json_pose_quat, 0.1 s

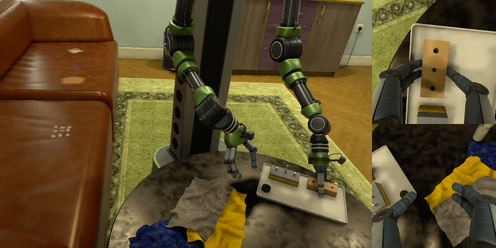R 437 -160 634, 57 10 -82, 17 -99 0, 70, tips 0 -44 145, 12 43 146, -12 43 146. L 520 182 505, 25 21 -95, 65 -76 0, 42, tips 0 30 145, 12 -29 147, -12 -29 147. Base. Camera 1006 -758 1284, -72 44 -53, 47 88 9
{"right": {"position": [0.437, -0.160, 0.634], "rotation": [0.025, -0.950, -0.082, -0.301], "gripper": 0.070, "thumb": [0.000, -0.044, 0.145], "index": [0.012, 0.043, 0.146], "middle": [-0.012, 0.043, 0.146]}, "left": {"position": [0.520, 0.182, 0.505], "rotation": [0.057, -0.926, -0.340, -0.156], "gripper": 0.042, "thumb": [0.000, 0.030, 0.145], "index": [0.012, -0.029, 0.147], "middle": [-0.012, -0.029, 0.147]}, "base": [0.000, 0.000, 0.000]}

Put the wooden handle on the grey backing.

{"left": {"rotation": [0.057, -0.926, -0.340, -0.155], "gripper": 0.026, "thumb": [0.000, 0.018, 0.142], "index": [0.012, -0.019, 0.144], "middle": [-0.012, -0.019, 0.145]}}
